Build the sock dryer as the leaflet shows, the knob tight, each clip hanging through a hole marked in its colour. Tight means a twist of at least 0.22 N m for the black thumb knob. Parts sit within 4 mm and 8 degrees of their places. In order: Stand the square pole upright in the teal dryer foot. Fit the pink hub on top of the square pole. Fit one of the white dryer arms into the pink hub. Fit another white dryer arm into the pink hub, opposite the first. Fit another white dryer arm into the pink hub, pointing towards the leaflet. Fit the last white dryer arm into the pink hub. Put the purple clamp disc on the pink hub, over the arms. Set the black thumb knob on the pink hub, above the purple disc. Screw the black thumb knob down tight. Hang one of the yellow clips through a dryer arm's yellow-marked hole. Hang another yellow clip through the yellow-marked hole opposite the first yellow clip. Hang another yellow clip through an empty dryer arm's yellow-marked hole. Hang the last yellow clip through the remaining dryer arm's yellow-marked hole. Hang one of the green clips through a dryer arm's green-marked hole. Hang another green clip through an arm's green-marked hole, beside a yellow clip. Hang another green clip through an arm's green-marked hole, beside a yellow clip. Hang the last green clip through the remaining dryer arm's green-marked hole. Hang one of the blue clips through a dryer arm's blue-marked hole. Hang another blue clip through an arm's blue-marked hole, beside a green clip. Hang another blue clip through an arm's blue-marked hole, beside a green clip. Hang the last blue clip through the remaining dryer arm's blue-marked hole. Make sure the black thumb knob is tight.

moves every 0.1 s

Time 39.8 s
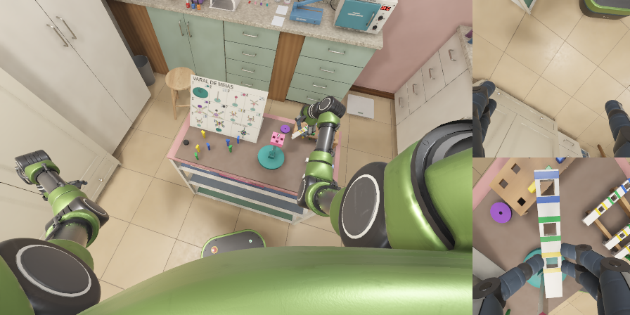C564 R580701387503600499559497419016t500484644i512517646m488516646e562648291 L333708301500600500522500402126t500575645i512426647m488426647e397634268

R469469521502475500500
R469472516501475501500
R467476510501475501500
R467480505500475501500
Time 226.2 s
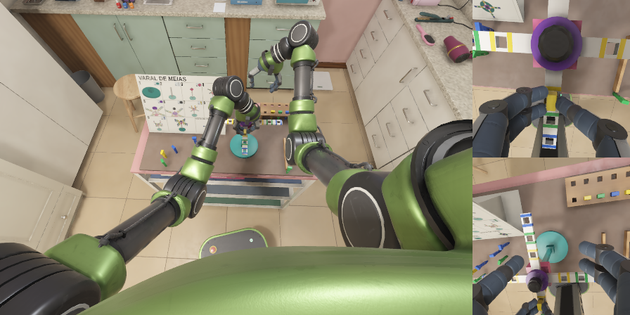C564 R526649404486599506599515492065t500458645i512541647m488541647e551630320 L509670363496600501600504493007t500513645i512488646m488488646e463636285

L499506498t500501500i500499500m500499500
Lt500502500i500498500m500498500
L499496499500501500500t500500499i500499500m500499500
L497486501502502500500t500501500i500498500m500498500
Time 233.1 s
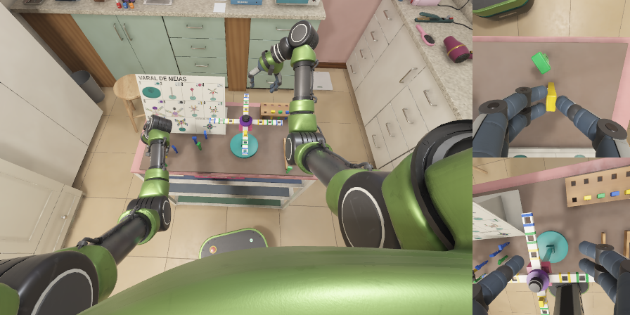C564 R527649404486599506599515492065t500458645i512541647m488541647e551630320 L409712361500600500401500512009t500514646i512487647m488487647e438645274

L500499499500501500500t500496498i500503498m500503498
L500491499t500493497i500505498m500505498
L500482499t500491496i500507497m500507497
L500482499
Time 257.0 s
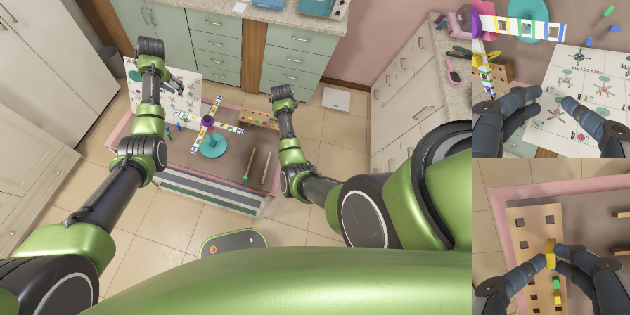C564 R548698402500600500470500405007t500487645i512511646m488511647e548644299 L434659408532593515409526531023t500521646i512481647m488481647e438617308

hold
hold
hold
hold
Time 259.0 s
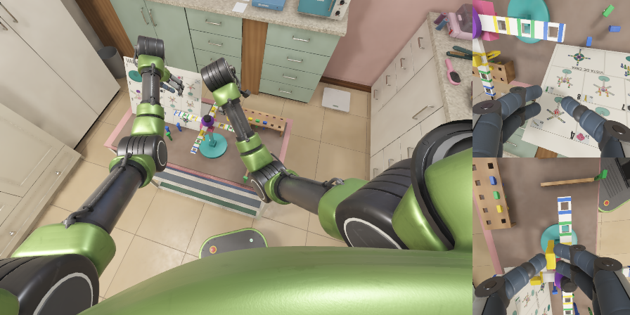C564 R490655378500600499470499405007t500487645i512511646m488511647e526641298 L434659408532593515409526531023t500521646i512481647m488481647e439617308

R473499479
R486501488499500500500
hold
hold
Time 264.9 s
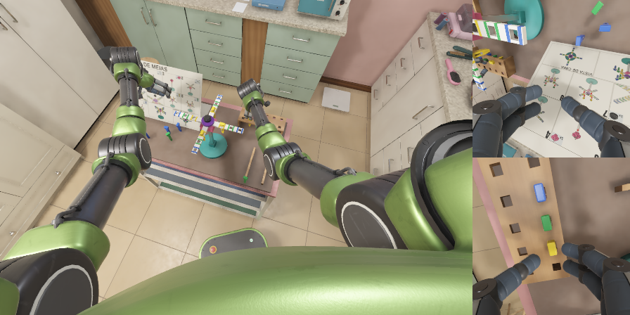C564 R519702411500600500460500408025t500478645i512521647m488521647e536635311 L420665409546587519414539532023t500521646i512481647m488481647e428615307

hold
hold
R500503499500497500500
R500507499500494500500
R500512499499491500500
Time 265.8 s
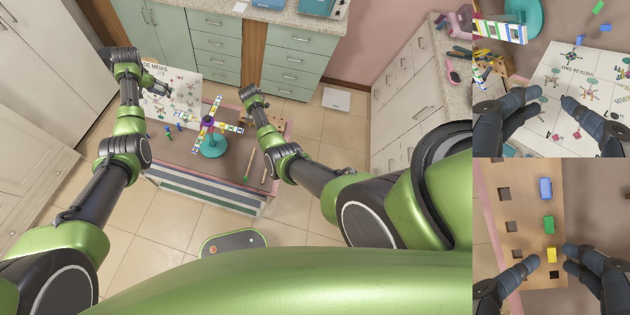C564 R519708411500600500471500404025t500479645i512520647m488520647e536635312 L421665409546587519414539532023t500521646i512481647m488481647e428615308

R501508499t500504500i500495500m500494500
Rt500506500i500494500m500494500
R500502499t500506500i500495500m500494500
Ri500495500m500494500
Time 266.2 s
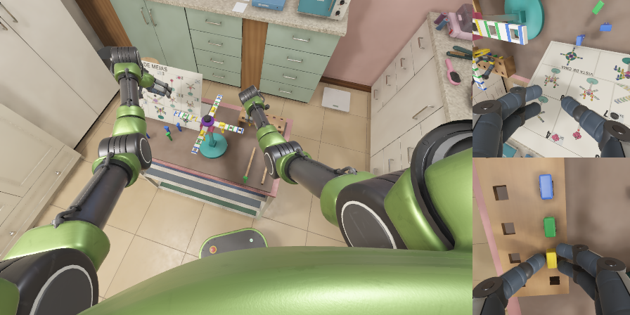C564 R519711411500600500471500404012t500485646i512514647m488513647e536635312 L421665409546587519414539532023t500521646i512481647m488481647e428615308

R500501499t500506500i500494500m500494500
Rt500503499i500497499m500497499
R501499499500501500500t500505497i500495497m500495497
R501493499t500508495i500493496m500493496
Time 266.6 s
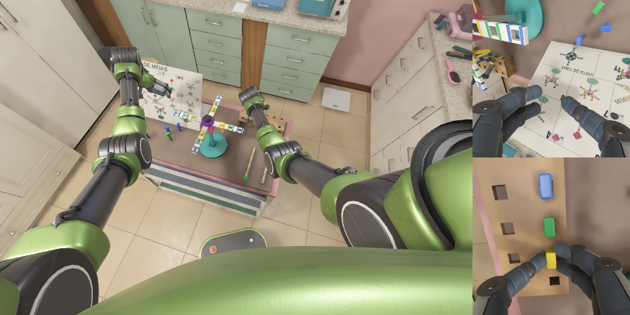C564 R519711412500600500471500404008t500487646i512512647m488512647e536634313 L421665409546587519414539532023t500521646i512481647m488481647e428615308

R501485499t500509496 L500499499
R500477499t500508497
R500474498
R500473498
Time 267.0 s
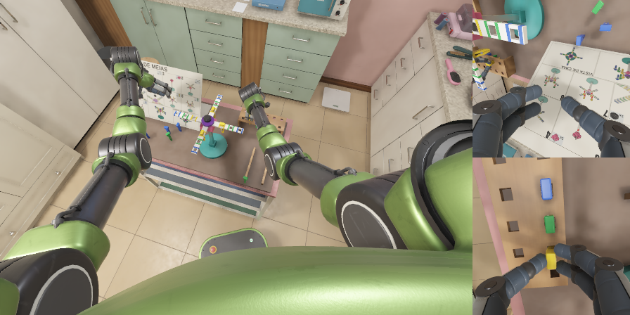C564 R519705411500600500470500404007t500487645i512512646m488512646e536635311 L421665409546587519414539532023t500521646i512481647m488481647e428615307

R500474498
R500475499
R501476499
R500483499
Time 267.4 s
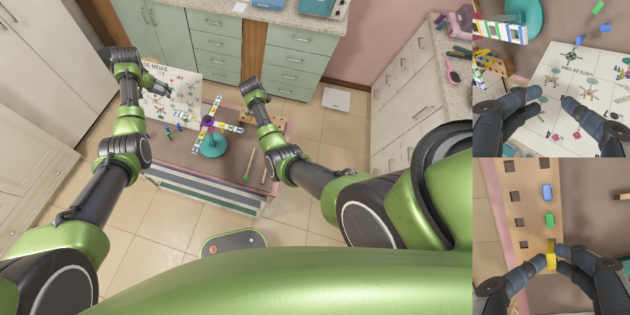C564 R519698411500600500470500404007t500487645i512512646m488512646e537636311 L421665409546587519414539532023t500521646i512481647m488481647e428615308

hold
R500496498
hold
hold
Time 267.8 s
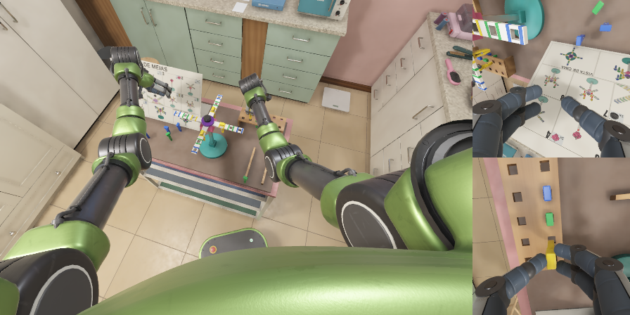C564 R519695411500600500470500404007t500487645i512512646m488512646e537636310 L421665409546587519414539532023t500521646i512481647m488481647e428615308

hold
R490486494500499500500
R479472490
R468457486500498500500
R463450485
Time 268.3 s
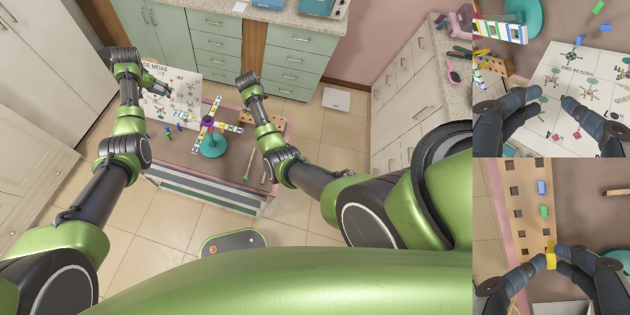C564 R515691410500600500471500404007t500487645i512512646m488512646e535637309 L421665409546587519414539532023t500521646i512481647m488481647e428615307

R461445485501498500500
R460444485
R459444484501498499500
R459445484
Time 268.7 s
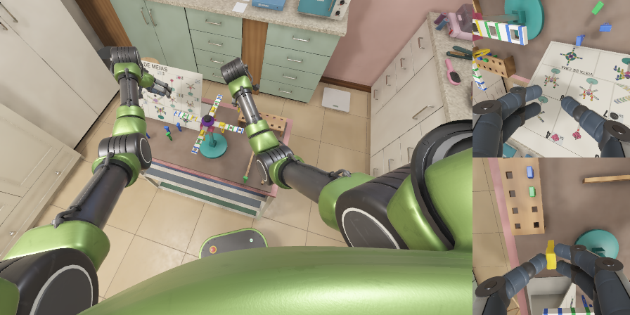C564 R501672405501600501473501404007t500487645i512512646m488512646e529636309 L421665409546587519414539532023t500521646i512481647m488481647e428615308

R459446482
R457447481500499499500
R454452477
R450458475
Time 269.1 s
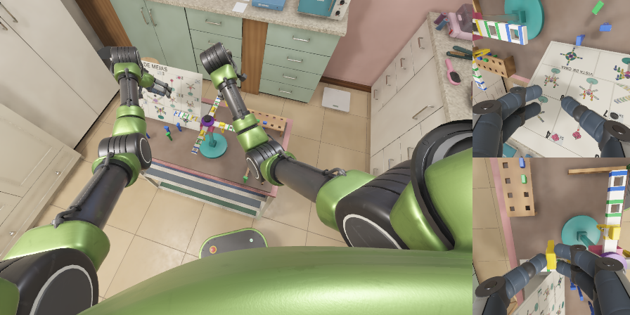C564 R488655399502600502474502403007t500487645i512512646m488512646e521632310 L421665409546587519414539532023t500521646i512481647m488481647e428615308

R446469473
R443481472499500500500
R441497471498500501500
R442509471
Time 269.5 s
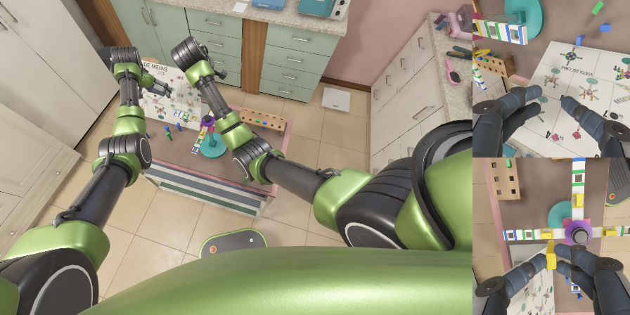C564 R470648391502600501475501403007t500487645i512512646m488512646e512627310 L421665409546587519414539532023t500521646i512481647m488481647e428615308

R449518474498501502500
R458520479498501502500
R473516486
hold
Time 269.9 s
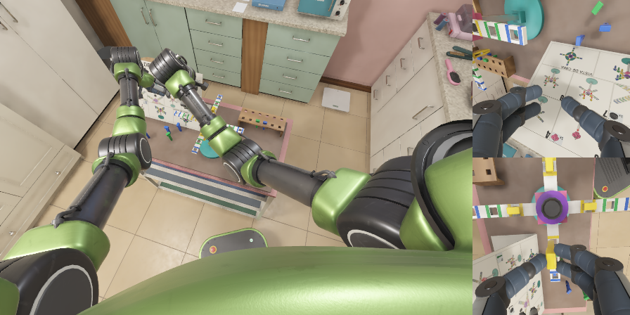C564 R456653384501600499474499403007t500487645i512512646m488512646e506626307 L421665409546587519414539532023t500521646i512481647m488481647e428615308

hold
hold
hold
R502502499
R502504500
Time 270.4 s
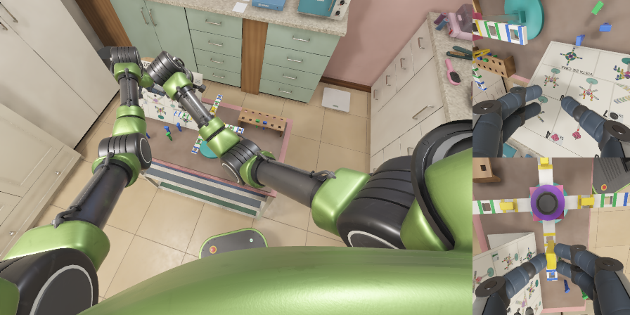C564 R454654383500600498474498404007t500487645i512512646m488512646e505626306 L421665409546587519414539532023t500521646i512481647m488481647e428615308

R502506500
R502506500
R502506499
R502506499
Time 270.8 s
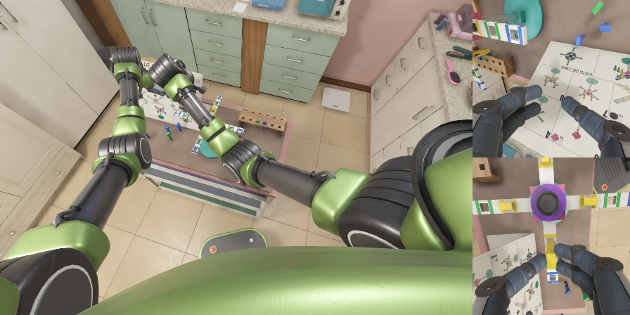C564 R454657384500600498474498404007t500487645i512512646m488512646e506626306 L421665409546587519414539532023t500521646i512481647m488481647e428615308

R502507499501500500500
R501507499
hold
hold
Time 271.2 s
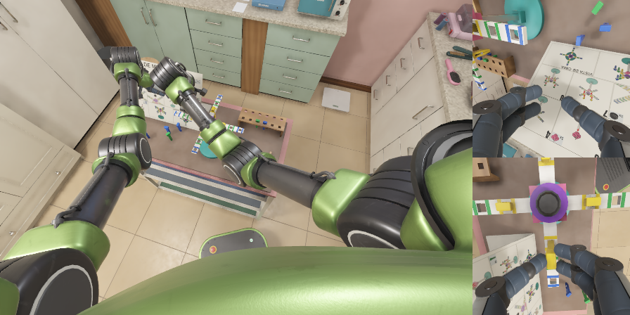C564 R454659384500600499474499404007t500487645i512512646m488512646e506627306 L421665409546587519414539532023t500521646i512481647m488481647e428615308

hold
hold
R502507498 L492498499500500498500
R502516498 L482497500501500496500
R502523498 L475496500501500494500
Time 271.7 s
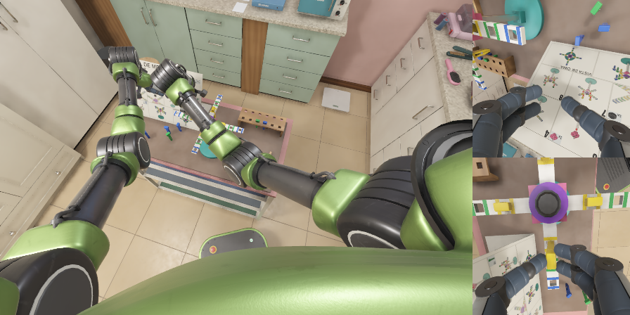C564 R454661383500600499474499404007t500487645i512512646m488512646e506627305 L419665409547586519414540532023t500521646i512481647m488481647e427614308

R501525499 L475496500501500494500
R501523499 L483496499
R501521499t500506498i500495498m500495498
Rt500502499i500498499m500498499 L498498498
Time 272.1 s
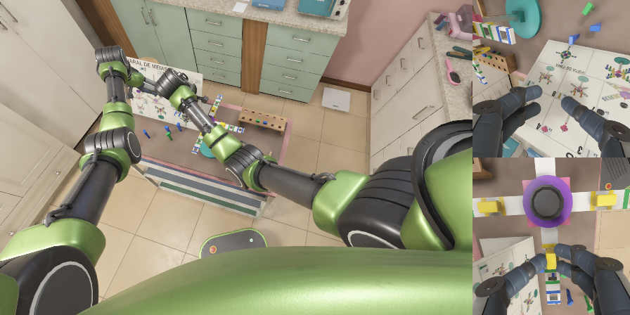C564 R454669383500600499474499404008t500487645i512512646m488512646e508629304 L412664409552583519417545532023t500521646i512481647m488481647e422611309

Rt500499500i500501500m500501500
R502500499t500498500i500502500m500502500
R502496500t500499500i500501500m500501500
R504485503500501501500t500499500i500501500m500501500
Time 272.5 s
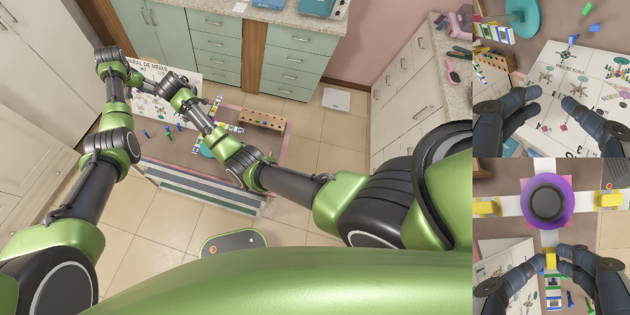C564 R454670383500600499474499404011t500485645i512514646m488513646e508629304 L412664409552583519416545532023t500521646i512481647m488481647e422611309

R509474508t500494500i500506500m500507500
R523469519500501502500t500493500i500507500
R539473530500502502500
R555486535m500503500
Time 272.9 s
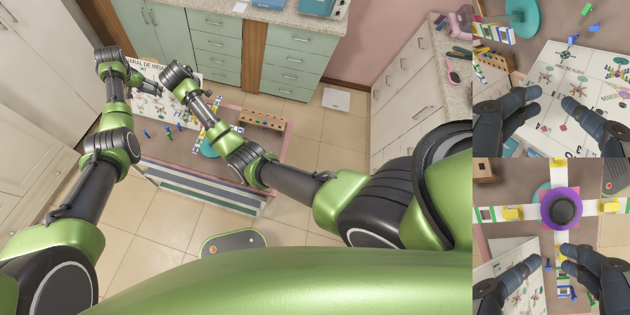C564 R460663388499600499473499404023t500479645i512520646m488519646e510628307 L412664409552583519417545532023t500521646i512481647m488481647e422611309

R563498534499502501500
R567512528498502499500m500501500
R568521522
R566530517498501498500
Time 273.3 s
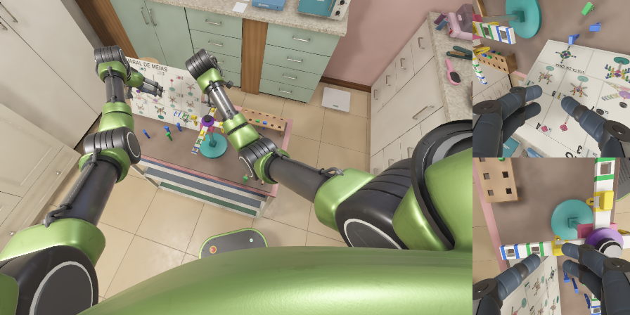C564 R479664398498600497470497405025t500478645i512521647m488521647e518630311 L412664409552583519416545532023t500521646i512481647m488481647e422611309

R565535514
R562540511
R561544510500499499500
R559547509
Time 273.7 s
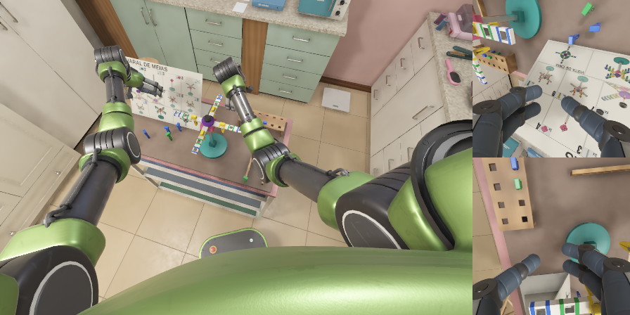C564 R497675403500600496470496405026t500478645i512521647m488521647e528635310 L412664409552583519416545532023t500521646i512481647m488481647e422611309

R558549508501499499500
R557549508502499500500
R555549508503499500500
R551544508
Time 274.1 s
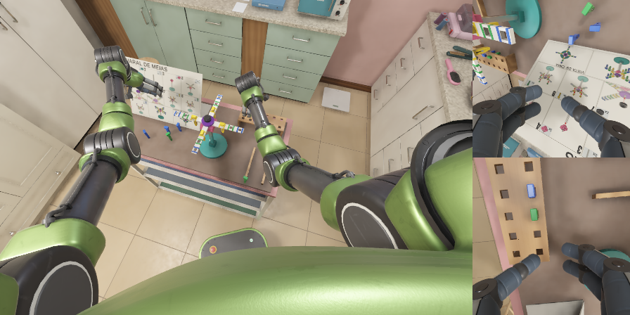C564 R517692406500600497472497404026t500478645i512521647m488521647e537638307 L412664409552583519416545532023t500521646i512481647m488481647e422611309

R544537506503500500500
R530524504
R516512501502500500500
hold
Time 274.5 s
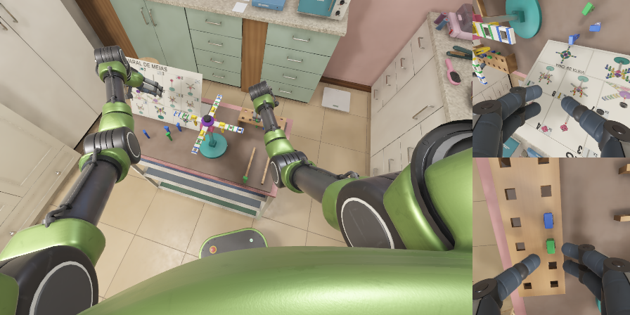C564 R528702408500600499472499404026t500478645i512521647m488521647e541639306 L412664409552583519416545532023t500521646i512481647m488481647e421611309

R502500499
hold
hold
R500508499
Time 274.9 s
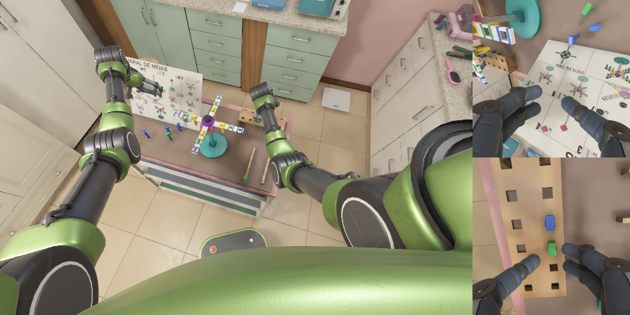C564 R529702408500600500472500404026t500478645i512521647m488521647e541640306 L412664409552583519416545532023t500521646i512481647m488481647e422611309

R500517500501499500500
R499523500
R500521499t500504500i500496500m500496500
R500515499t500505500i500495500m500495500
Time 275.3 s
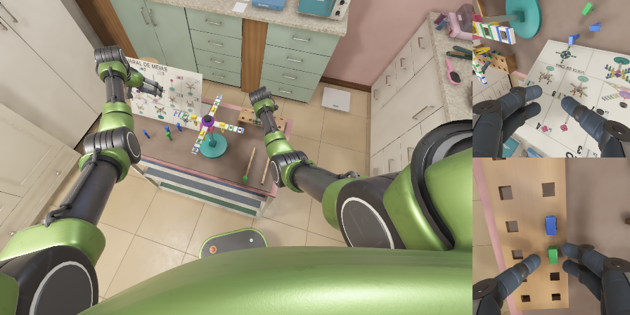C564 R529709408500600500473500404023t500480645i512519647m488519647e541639307 L412664409552583519416545532023t500521646i512481647m488481647e422611309

Rm500495500
R500503499t500505500i500495500m500495500
R500501499t500505500i500495500m500495500
R500501499t500505500i500495500m500495500
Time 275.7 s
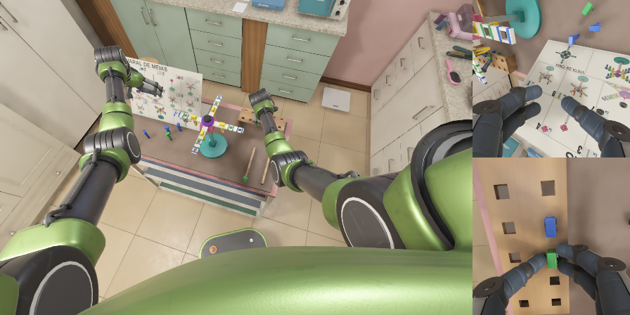C564 R529711409500600501473501404011t500486645i512514647m488514647e541639307 L412664409552583519416545532023t500521646i512481647m488481647e422611309

R500501499t500505500i500495500m500495500
Rt500501500i500499500m500499500
R501499499500501500500t500503498i500496498m500497498
R501493499t500506497i500494497m500494497
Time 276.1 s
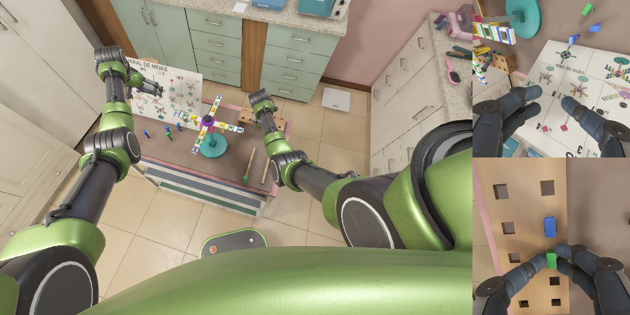C564 R529711409500600500472500404009t500487645i512513647m488513647e541639308 L412664409552583519416545532023t500521646i512481647m488481647e422611309

R501485499t500508496i500493497m500493497
R500478499m500494498
R500474499
R500474498
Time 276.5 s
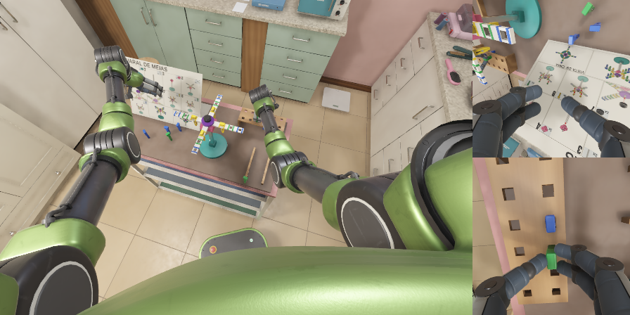C564 R529705408500600501472501404008t500488645i512512646m488512646e541640306 L412664409552583519416545532023t500521646i512481647m488481647e422611309

R500474499
R500475499
R501476499
R501482499
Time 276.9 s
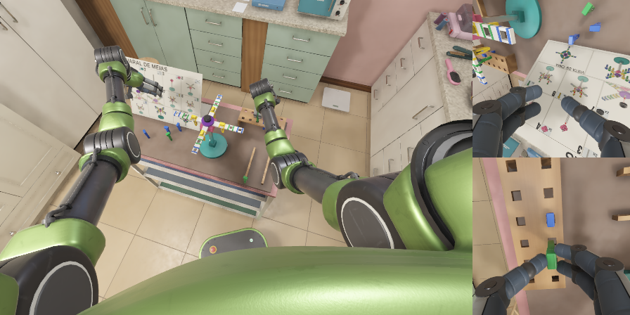C564 R529698408500600501472501404007t500488645i512512646m488512646e541640306 L412664409552583519416545532023t500521646i512481647m488481647e422611309

hold
hold
R500498499
hold
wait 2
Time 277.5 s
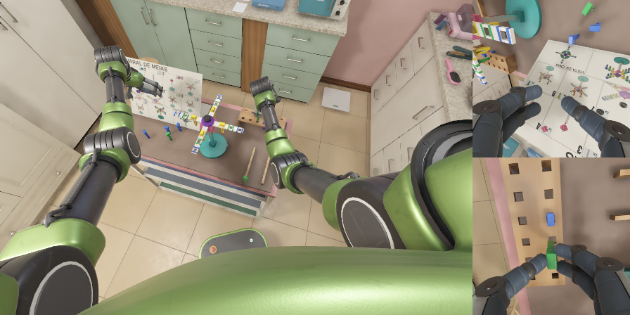C564 R529695408500600500472500404007t500488644i512512646m488512646e541640306 L412664409552583519416545532023t500521646i512481647m488481647e422611309

R487487496499500500500
R474474494499499500500
R461460492
R455453490499499499500
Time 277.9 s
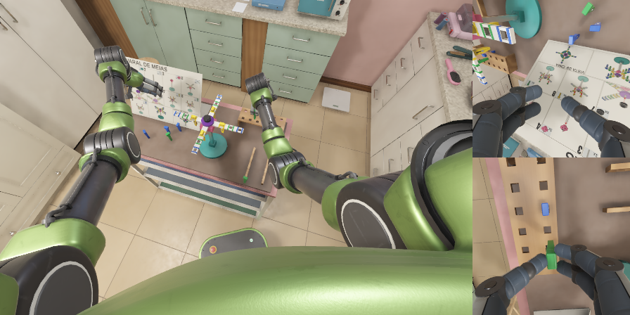C564 R522689407500600500472500404007t500488644i512512646m488512646e539639306 L412664409552583519416545532023t500521646i512481647m488481647e421611309

R454448489499500499500
R454446489499501500500
R454445489500502500500
R454445488
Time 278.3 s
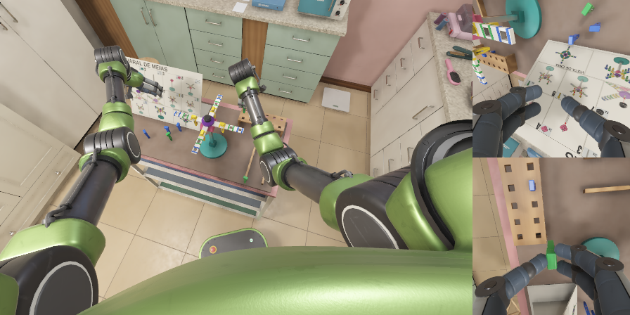C564 R508673404501600499472500404007t500488644i512512646m488512646e532637308 L412664409552583519416545532023t500521646i512481647m488481647e422611309

R452447487501501501500
R451449486501501501500
R448454485501501501500
R445458484
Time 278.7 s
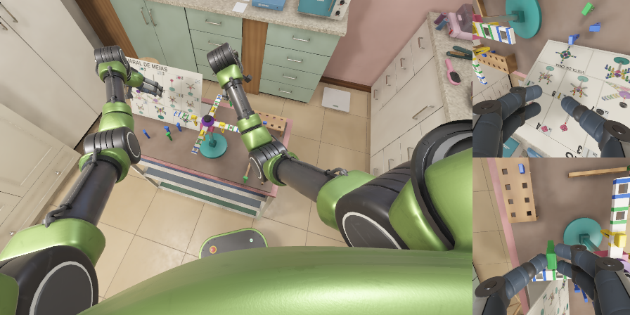C564 R492657400500600501470501404007t500488644i512512646m488512646e524632311 L412664409552583519416545532023t500521646i512481647m488481647e422611309

R441465483500501501500
R437472483
R434482482500500502500
R433492481499499501500
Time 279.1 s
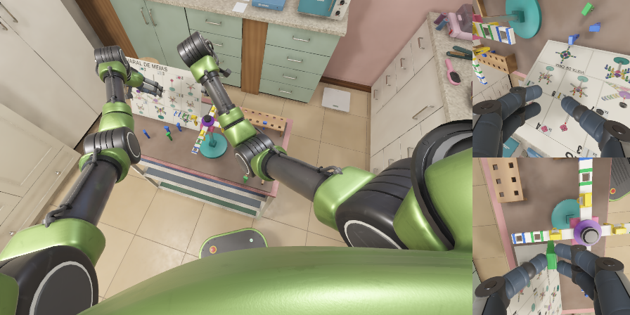C564 R473647396499600501470501405007t500488644i512512646m488512646e513626312 L412664409552583519416545532023t500521646i512481647m488481647e422611309

R434504479
R437513479498499500500
R445520480498499500500
R455522482498499500500
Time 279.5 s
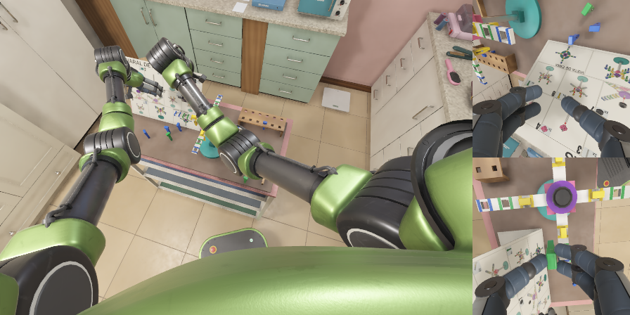C564 R452650389499600499471499404007t500488644i512512646m488512646e503620311 L412664409552583519416545532023t500521646i512481647m488481647e422611309

R472516487
hold
R497502497
Rt500506498m500493497
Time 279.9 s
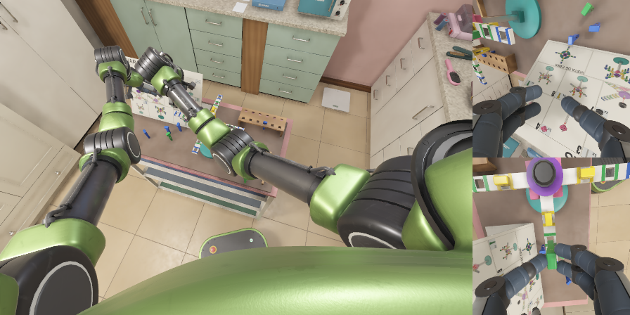C564 R445654386500600498471498404007t500488644i512512646m488512646e500618310 L412664409552583519416545532023t500521646i512481647m488481647e422611309

hold
hold
R501502499
R501504500500499500500
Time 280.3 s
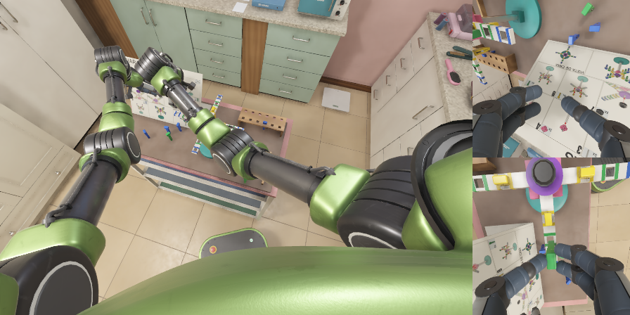C564 R445655386499600498471498404008t500487645i512512646m488512646e499618310 L412664409552583519416545532023t500521646i512481647m488481647e422611309

R502506500
R502506500
R502507499
R502507498
